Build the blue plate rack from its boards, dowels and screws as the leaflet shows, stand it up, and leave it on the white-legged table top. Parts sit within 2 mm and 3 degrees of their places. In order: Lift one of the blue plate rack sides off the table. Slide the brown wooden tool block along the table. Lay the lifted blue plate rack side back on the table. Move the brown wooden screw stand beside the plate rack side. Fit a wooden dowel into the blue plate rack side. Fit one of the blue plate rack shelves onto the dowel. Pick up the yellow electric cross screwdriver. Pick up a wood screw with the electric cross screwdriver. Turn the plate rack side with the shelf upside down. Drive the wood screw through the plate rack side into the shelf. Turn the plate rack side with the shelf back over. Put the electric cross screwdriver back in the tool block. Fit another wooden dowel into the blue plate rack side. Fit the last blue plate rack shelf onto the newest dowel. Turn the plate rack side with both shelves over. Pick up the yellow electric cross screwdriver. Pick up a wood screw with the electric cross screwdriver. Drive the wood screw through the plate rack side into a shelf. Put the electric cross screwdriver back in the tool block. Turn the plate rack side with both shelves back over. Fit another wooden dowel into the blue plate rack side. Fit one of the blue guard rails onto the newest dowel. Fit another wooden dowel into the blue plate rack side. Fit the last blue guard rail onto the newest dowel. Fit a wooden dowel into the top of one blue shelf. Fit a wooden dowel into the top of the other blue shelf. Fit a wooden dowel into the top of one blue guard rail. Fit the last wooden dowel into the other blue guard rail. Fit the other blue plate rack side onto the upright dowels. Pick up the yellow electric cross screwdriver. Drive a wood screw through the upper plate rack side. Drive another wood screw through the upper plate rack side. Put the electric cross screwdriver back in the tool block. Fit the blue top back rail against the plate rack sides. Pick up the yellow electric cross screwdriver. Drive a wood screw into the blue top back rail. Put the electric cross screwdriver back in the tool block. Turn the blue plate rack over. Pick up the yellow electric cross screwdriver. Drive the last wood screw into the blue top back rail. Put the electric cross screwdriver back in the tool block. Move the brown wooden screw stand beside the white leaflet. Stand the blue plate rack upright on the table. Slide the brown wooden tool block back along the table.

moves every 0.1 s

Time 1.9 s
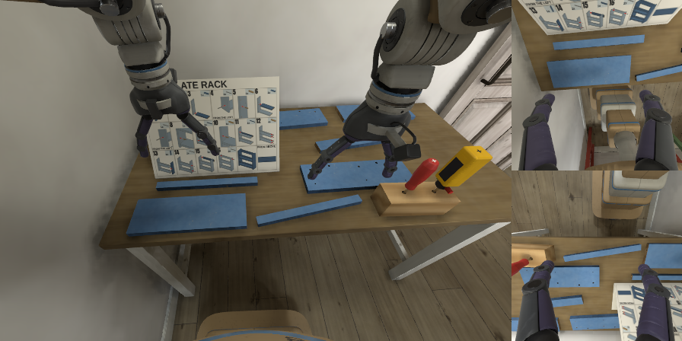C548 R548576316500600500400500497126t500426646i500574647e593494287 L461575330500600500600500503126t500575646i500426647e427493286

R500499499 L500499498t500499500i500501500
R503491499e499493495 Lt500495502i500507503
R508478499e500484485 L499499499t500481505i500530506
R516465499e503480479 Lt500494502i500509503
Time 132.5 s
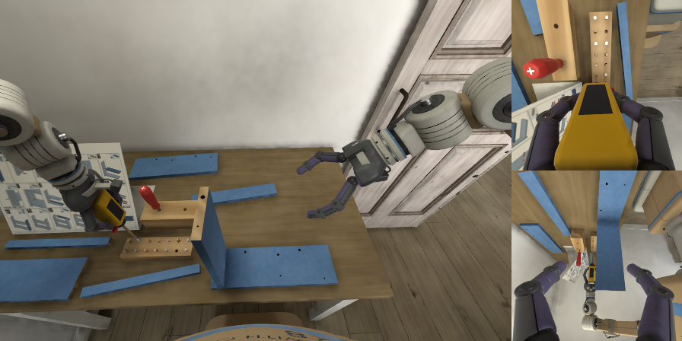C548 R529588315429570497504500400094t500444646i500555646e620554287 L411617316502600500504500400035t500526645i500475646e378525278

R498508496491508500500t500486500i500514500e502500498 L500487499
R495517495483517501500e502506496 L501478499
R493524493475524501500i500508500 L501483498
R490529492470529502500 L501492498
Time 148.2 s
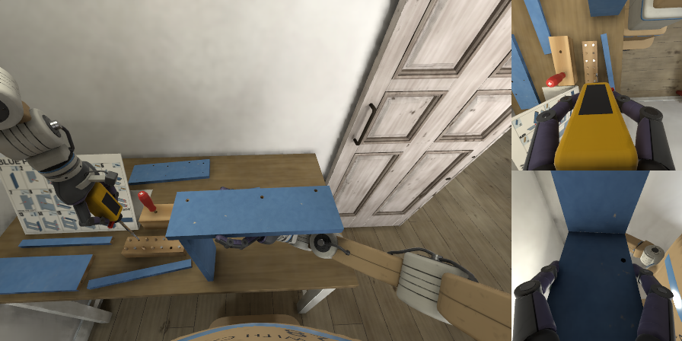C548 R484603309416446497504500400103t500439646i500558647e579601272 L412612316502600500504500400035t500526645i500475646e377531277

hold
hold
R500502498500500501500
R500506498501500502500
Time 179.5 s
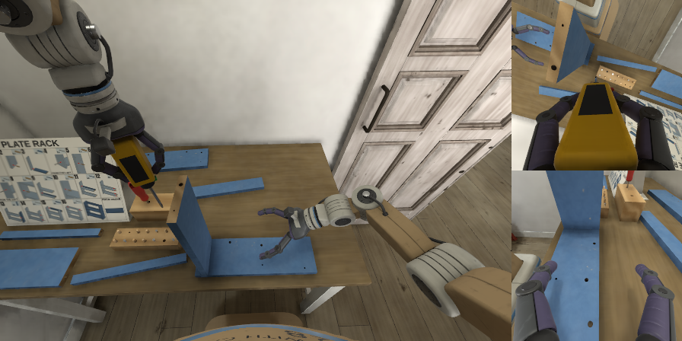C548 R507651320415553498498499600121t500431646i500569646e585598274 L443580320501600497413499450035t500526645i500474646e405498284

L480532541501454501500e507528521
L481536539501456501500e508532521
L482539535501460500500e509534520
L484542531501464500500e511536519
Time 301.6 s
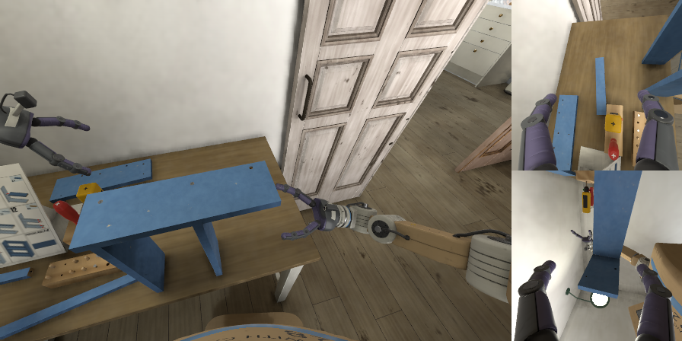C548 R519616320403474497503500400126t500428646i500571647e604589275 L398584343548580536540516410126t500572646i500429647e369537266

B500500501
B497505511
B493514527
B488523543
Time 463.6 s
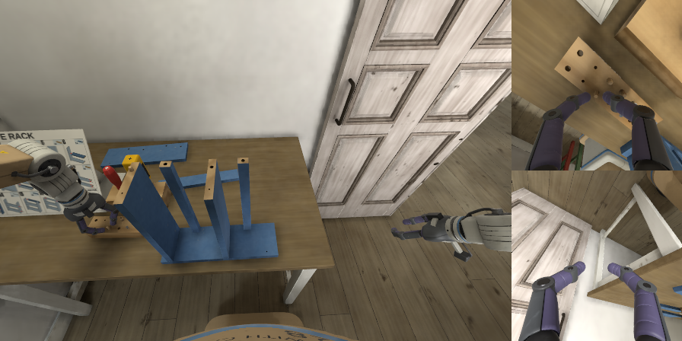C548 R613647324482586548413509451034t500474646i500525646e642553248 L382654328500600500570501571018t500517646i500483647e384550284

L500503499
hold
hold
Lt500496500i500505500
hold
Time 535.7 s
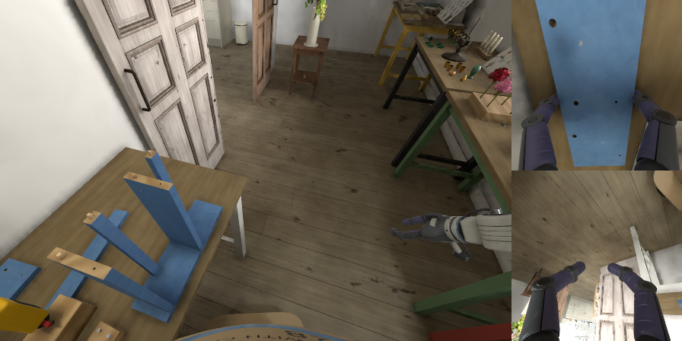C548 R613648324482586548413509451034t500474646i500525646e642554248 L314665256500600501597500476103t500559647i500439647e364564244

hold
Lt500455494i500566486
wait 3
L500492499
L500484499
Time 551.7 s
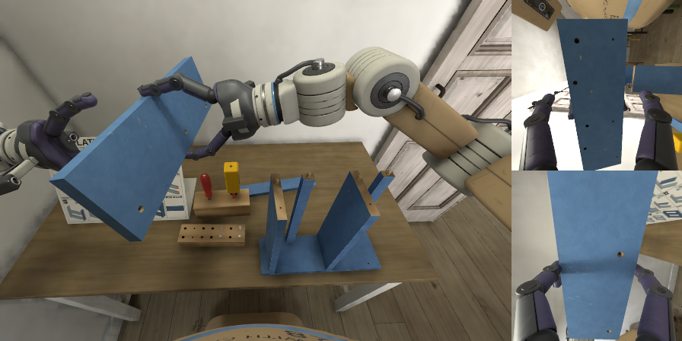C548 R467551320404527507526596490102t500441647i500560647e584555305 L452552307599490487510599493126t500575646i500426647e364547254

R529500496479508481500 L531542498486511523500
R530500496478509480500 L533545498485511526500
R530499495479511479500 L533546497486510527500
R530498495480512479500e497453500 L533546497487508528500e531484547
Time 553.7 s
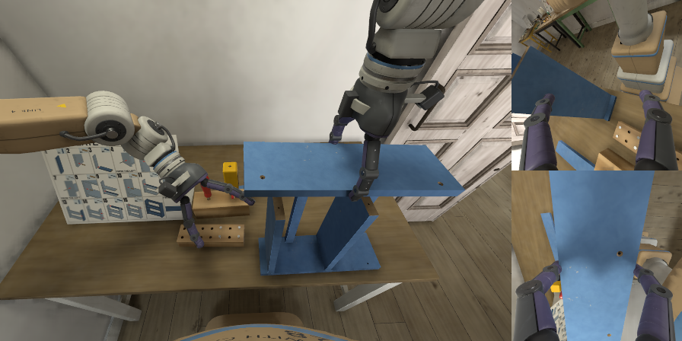C548 R539566312499600500505500400102t500441647i500560647e587486282 L484603304565560453424551460126t500575646i500426647e400538295

R530520495
R516510496
hold
hold
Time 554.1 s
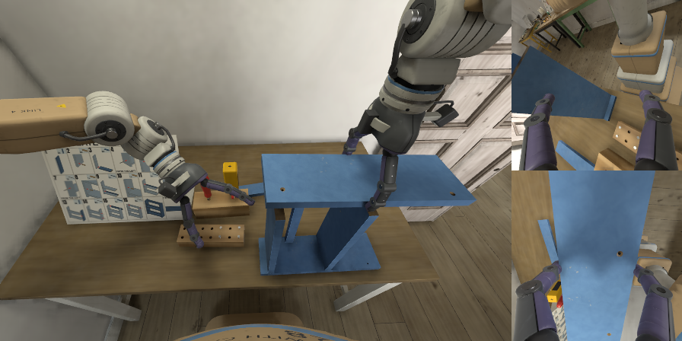C548 R548572311499600500505500400102t500441647i500560647e595489282 L484603304565560453424551460126t500575646i500426647e400538295

hold
hold
hold
L499499499
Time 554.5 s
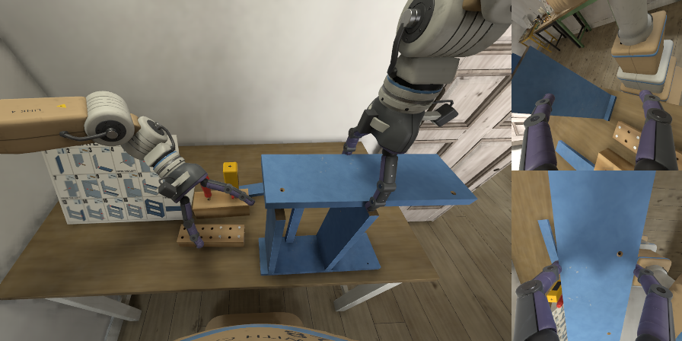C548 R548572311499600500505500400102t500441647i500560647e595489282 L484603304565560453424551460126t500575646i500426647e400538295

R498497499
hold
hold
hold
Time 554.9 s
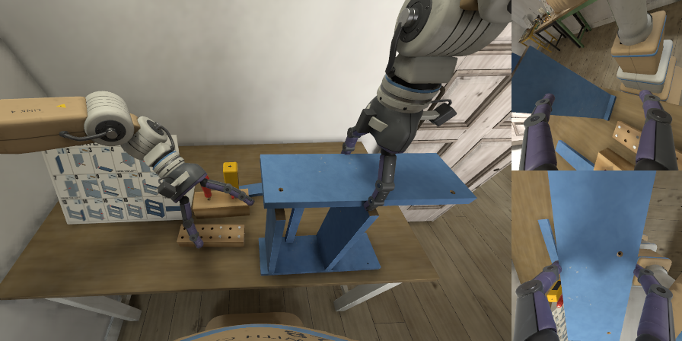C548 R547572311499600500505500400102t500441647i500560647e594488282 L484603304565560453424551460126t500575646i500426647e400538295

R501501497500500499500
R501504497500500498500
R500506497500500498500
R499506497500500498500i500431483
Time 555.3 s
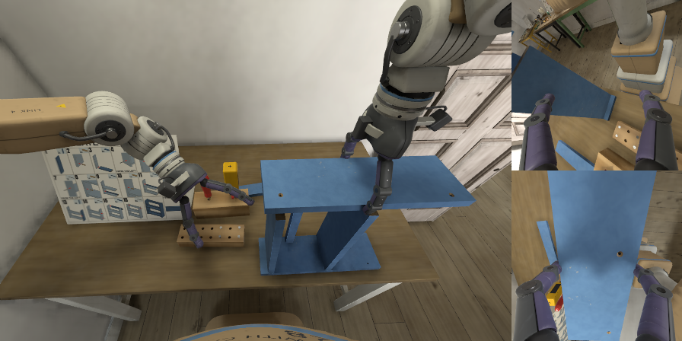C548 R548575310502600500505500400102t500441647i500560647e593489283 L483603304565560453424551460126t500575646i500426647e400538295

hold
hold
hold
R501499498501500499500
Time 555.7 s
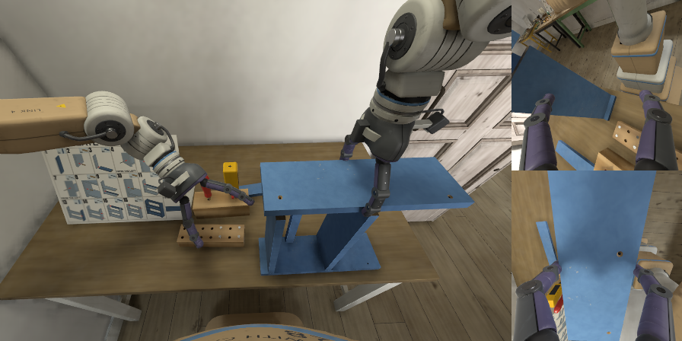C548 R548576310502600500505500400102t500441647i500560647e593489284 L484603304565560453424551460126t500575646i500426647e400538295

R501501498
R500502498
R500502498
R500502498
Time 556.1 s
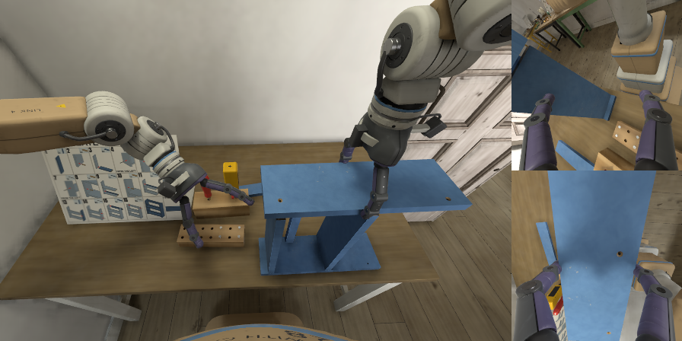C548 R548578310503600501505501400102t500441647i500560647e592490285 L484603304565560453424551460126t500575646i500426647e400538295

R500502498
R500504498
R500505498
hold
R500504499
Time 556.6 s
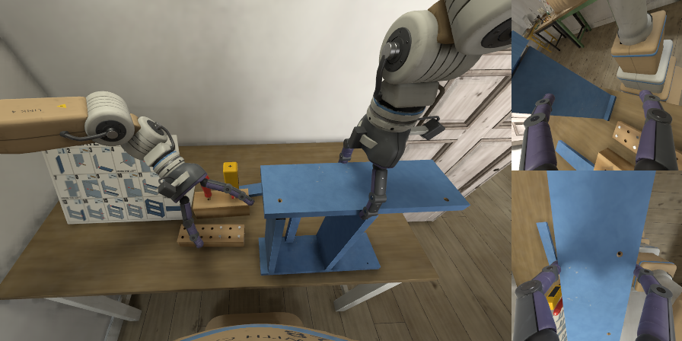C548 R548578311503600501505501400102t500440646i500560647e592491285 L484603305565560453424551460126t500575646i500426647e401538296

hold
hold
R500501499t500523501i500463499
R500498499t500499500i500500501
Rt500498500i500502500
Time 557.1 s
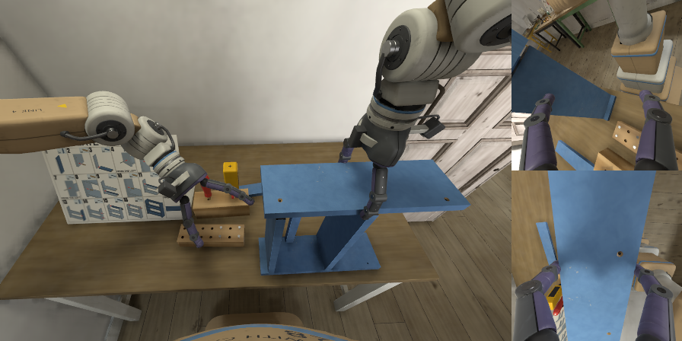C548 R548578310503600501505501400106t500439646i500562647e592490285 L484603305565560453424551460126t500575646i500426647e401538296

R500498498t500496500i500503500
Rt500489499i500509500
Rt500486499i500512499
Rt500491500i500508500
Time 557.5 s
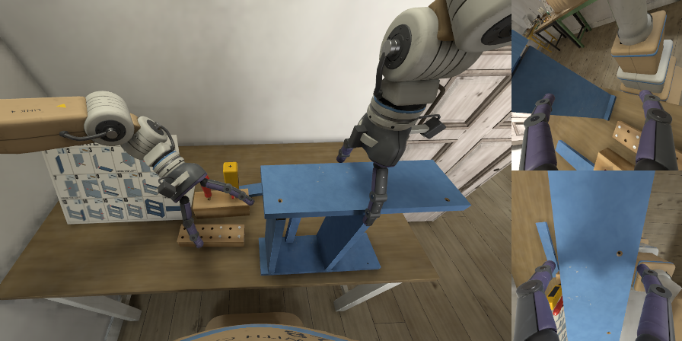C548 R548578310503600501505501400126t500426646i500573646e592490285 L484603304565560453424551460126t500575646i500426647e400538295

hold
hold
Rt500501500
R500500498
R501501498
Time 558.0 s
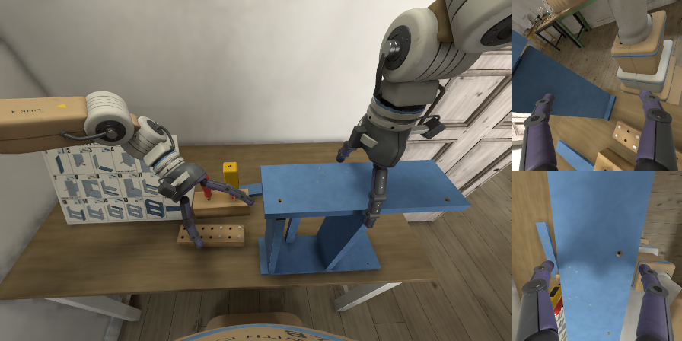C548 R548578310503600501505500400126t500425646i500574647e592490285 L484603304565560453424551460126t500575646i500426647e400538295

hold
R500499499
hold
hold
R500489498
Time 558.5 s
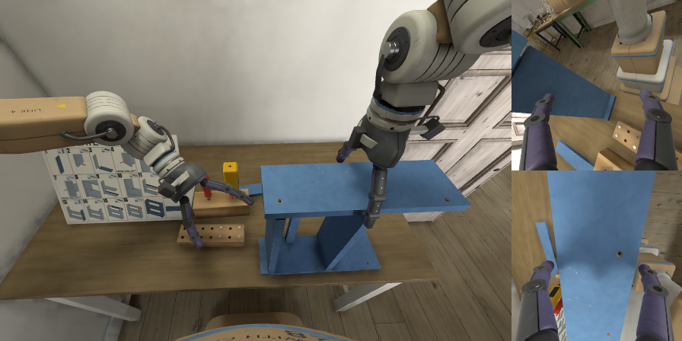C548 R548578310503600501505500400126t500425646i500574647e592491285 L484603304565560453424551460126t500575646i500426647e400538295

R500479498
R500476499
R500477499
R500486498
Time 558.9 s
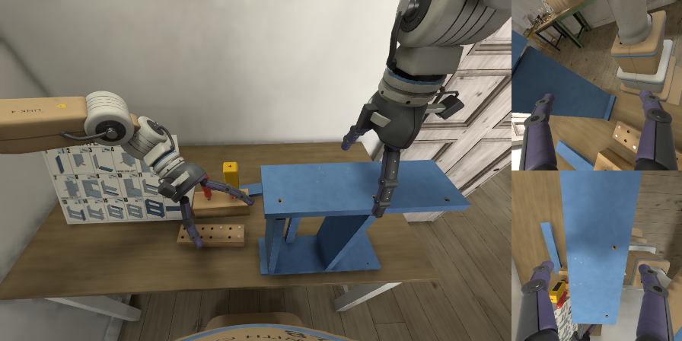C548 R548569310503600501505501400126t500425646i500574647e592487281 L484603304565560453424551460126t500575646i500426647e400538296

R500495498
hold
hold
Rt500505500i500494499 L489487503502500504500t500495500i500506500
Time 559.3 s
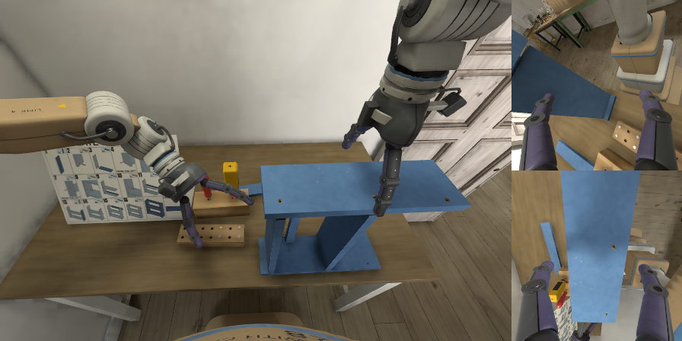C548 R548568310503600501505500400126t500426646i500574647e592486281 L483603304565560453424551460126t500574646i500426647e400538295

Rt500512500i500488499 L477475507505500508500t500488500i500512500
Rt500512500 L469464510509500512500t500488500i500511500
Rt500510500i500489500 L465459510511500516500t500490499i500510499
Rt500507500i500488500 L468460505512499519500t500493500i500510500
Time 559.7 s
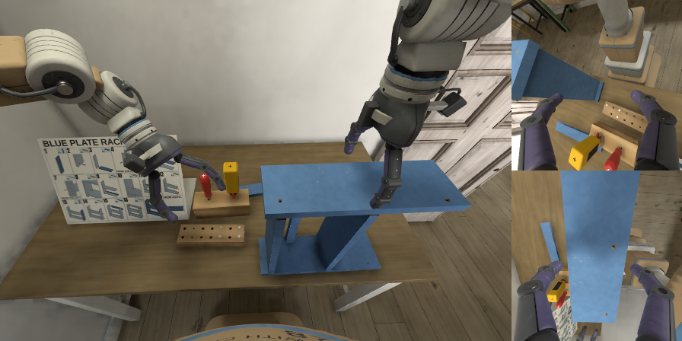C548 R548568310503600501505500400102t500440646i500559647e592486281 L469588310552577464415540465102t500559646i500441647e397522291

Rt500505500i500488500 L473465500513499520500t500495500i500511500
Rt500505500i500488500 L480471494514500521500t500495500i500511500
Rt500506500i500488500 L485476490514500522500t500494500i500511500e516458486
Rt500507500i500488500 L487477489514500522500t500493500i500511500
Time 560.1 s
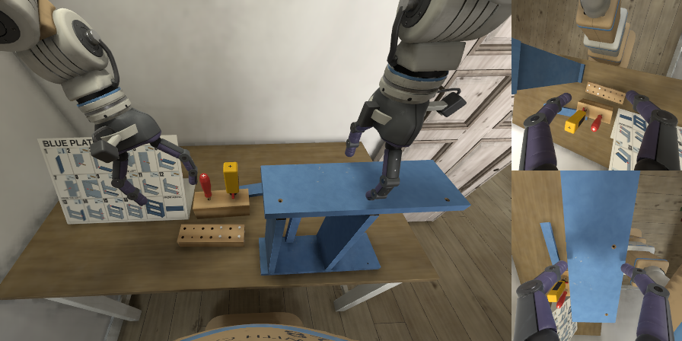C548 R548568310503600501505500400082t500447646i500546647e592486281 L460578308529594480407523470084t500553646i500453647e398503284

Rt500508500i500488500 L487478490514500522500t500492500i500512500
Rt500508500i500495500 L487480492512500519500t500492500i500510500
Rt500508500i500496500 L488482495510500514500t500492500i500505500e518474485
Rt500508500 L492488497506500508500t500492500i500503500
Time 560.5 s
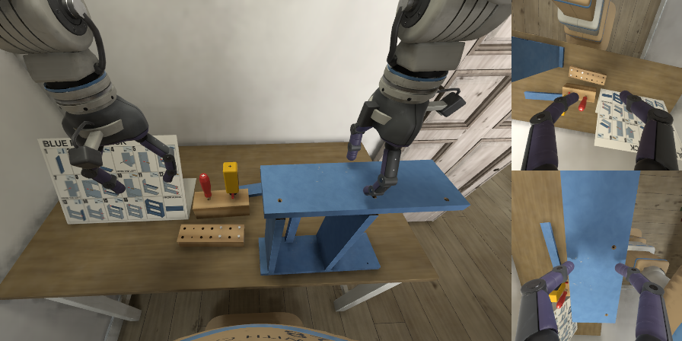C548 R548568310503600501505500400061t500458646i500536647e592486281 L453569306501600500404501472061t500542646i500464647e405490277

Rt500505500i500499500 L497495498t500495500
Rt500509499i500484497 Lt500492499i500516497
Rt500504500i500499500 Lt500496500i500501500
R500498499t500511498i500486497 Lt500489498i500513497
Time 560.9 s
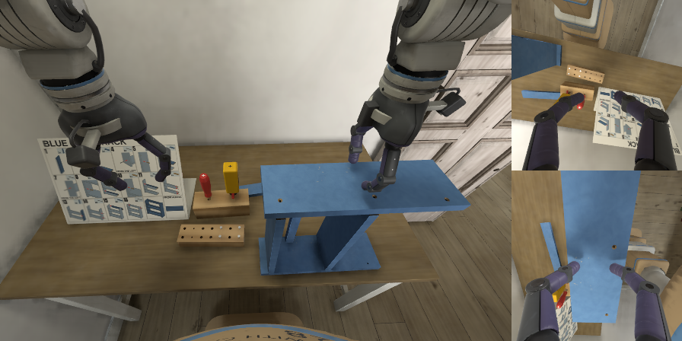C548 R548568310503600501505500400046t500466646i500529646e592486281 L453569306500600500404500472046t500534646i500472646e407488276

R500493498t500499500i500507501e501504509 L501494498t500500501i500493501e498509513
R500486498t500498500e504508519 L500486498t500502501e496512522
R501482499e503504520 L500481499t500504501e498501517
R501483499e500495511 L500483499e501490507
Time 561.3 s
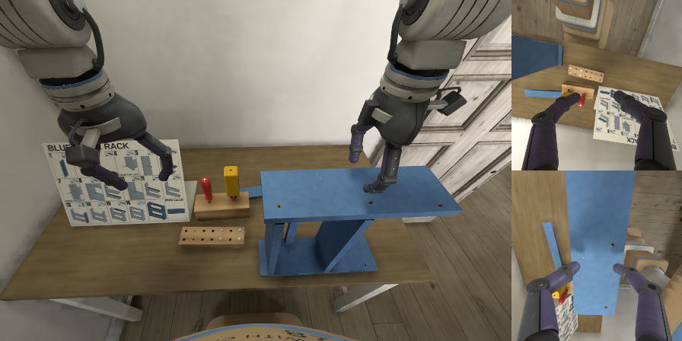C548 R548568310503600501505500400051t500466646i500533646e594493286 L453568306501600500404501472051t500534646i500467647e405496281

R500487498i500501500e498492504 L500488498e502490503
hold
L500498498
hold
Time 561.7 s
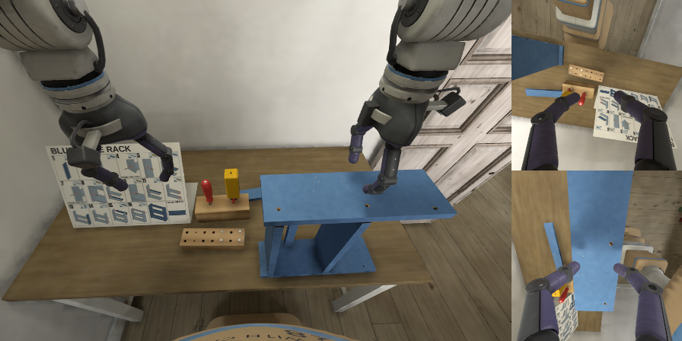C548 R548568310503600501505500400051t500466646i500534646e594493287 L453569306500600500404500472052t500534646i500466647e405495282

hold
hold
B501497500
B504487497
